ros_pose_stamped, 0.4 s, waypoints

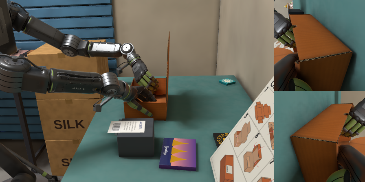R 697 -82 818, 72 0 -70, -5 100 -6, 20, tips 15 28 124, 21 64 125, 4 61 125, -13 62 122, -27 68 110. L 704 149 823, 75 -7 -66, 13 99 5, 30, tips 15 -23 125, 21 -68 126, 4 -67 125, -12 -62 121, -27 -64 109. Base. Camera 759 -1042 1297, -10 92 -38, 99 9 -5
right_pose: {position: {x: 0.6967, y: -0.0823, z: 0.8183}, orientation: {x: -0.035, y: 0.920, z: -0.016, w: 0.389}}
right_gripper: {position: 0.0203}
right_thumb: {thumb_x: 0.0153, thumb_y: 0.0276, thumb_z: 0.1242}
right_index: {index_x: 0.0209, index_y: 0.0643, index_z: 0.1252}
right_middle: {middle_x: 0.0042, middle_y: 0.0615, middle_z: 0.1253}
right_ring: {ring_x: -0.0128, ring_y: 0.0617, ring_z: 0.1216}
right_little: {little_x: -0.0275, little_y: 0.0681, little_z: 0.1097}
left_pose: {position: {x: 0.7045, y: 0.1491, z: 0.8232}, orientation: {x: 0.071, y: 0.909, z: -0.005, w: 0.410}}
left_gripper: {position: 0.0297}
left_thumb: {thumb_x: 0.0152, thumb_y: -0.0228, thumb_z: 0.1246}
left_index: {index_x: 0.0208, index_y: -0.0680, index_z: 0.1255}
left_middle: {middle_x: 0.0044, middle_y: -0.0670, middle_z: 0.1254}
left_ring: {ring_x: -0.0123, ring_y: -0.0621, ring_z: 0.1213}
left_little: {little_x: -0.0274, little_y: -0.0640, little_z: 0.1089}
base: {forward: 0.0000, left: 0.0000, turn_left: 0.000}

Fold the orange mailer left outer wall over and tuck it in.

right_pose: {position: {x: 0.6975, y: -0.0830, z: 0.8118}, orientation: {x: -0.029, y: 0.915, z: -0.033, w: 0.402}}
right_gripper: {position: 0.0178}
right_thumb: {thumb_x: 0.0153, thumb_y: 0.0249, thumb_z: 0.1242}
right_index: {index_x: 0.0209, index_y: 0.0571, index_z: 0.1253}
right_middle: {middle_x: 0.0041, middle_y: 0.0609, middle_z: 0.1256}
right_ring: {ring_x: -0.0128, ring_y: 0.0536, ring_z: 0.1217}
right_little: {little_x: -0.0276, little_y: 0.0599, little_z: 0.1092}
left_pose: {position: {x: 0.7046, y: 0.1493, z: 0.8231}, orientation: {x: 0.071, y: 0.909, z: -0.005, w: 0.410}}
left_gripper: {position: 0.0265}
left_thumb: {thumb_x: 0.0150, thumb_y: -0.0242, thumb_z: 0.1244}
left_index: {index_x: 0.0208, index_y: -0.0665, index_z: 0.1253}
left_middle: {middle_x: 0.0044, middle_y: -0.0669, middle_z: 0.1255}
left_ring: {ring_x: -0.0124, ring_y: -0.0632, ring_z: 0.1214}
left_little: {little_x: -0.0276, little_y: -0.0654, little_z: 0.1089}
base: {forward: -0.0002, left: -0.0001, turn_left: 0.000}
